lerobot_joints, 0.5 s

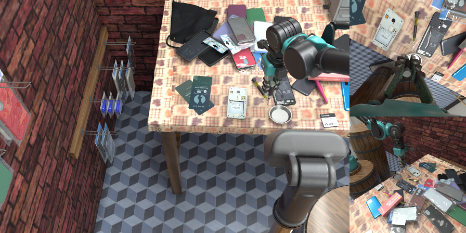R joints -78 18 126 -1 88 -166, 332 513 112, 1 3 -100, 90 -44 0, 13. Camera -354 90 1116, 32 46 -83, 76 -65 -7
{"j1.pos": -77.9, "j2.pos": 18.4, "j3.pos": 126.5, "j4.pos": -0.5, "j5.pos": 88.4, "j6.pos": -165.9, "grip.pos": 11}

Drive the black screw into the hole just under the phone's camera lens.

{"j1.pos": -80.7, "j2.pos": 27.6, "j3.pos": 121.7, "j4.pos": -0.4, "j5.pos": 88.1, "j6.pos": -166.7, "grip.pos": 0}
